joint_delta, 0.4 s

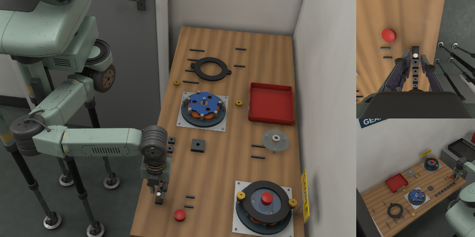R joints 108 101 -80 111 -76 95 -85, 512 -352 79, 0 0 -100, -100 0 0, 24. Torso joints 593. Base. Camera 666 -957 1140, -10 65 -76, 99 15 0

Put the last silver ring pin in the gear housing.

R499489480511478486508500 B500500500
